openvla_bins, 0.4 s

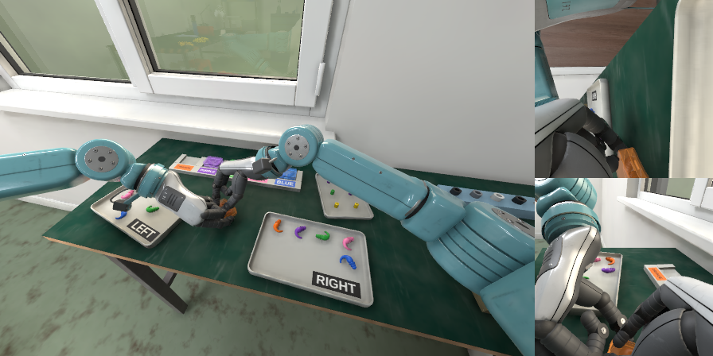R -103 60 420, -42 87 25, -71 -49 51, 3, tips 18 33 124, 16 59 124, 7 43 74. L -104 76 428, 50 21 84, -70 -48 53, 30, tips 15 -15 124, 15 -76 125, 6 -44 66. Base. Camera 357, 0 -74 -67

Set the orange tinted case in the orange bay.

128 128 128 128 128 128 0 129 137 125 130 119 125 128 128 124 128 126 126 128 128 128 39 128 128 128 128 128 128 128 128 128 128 128 128
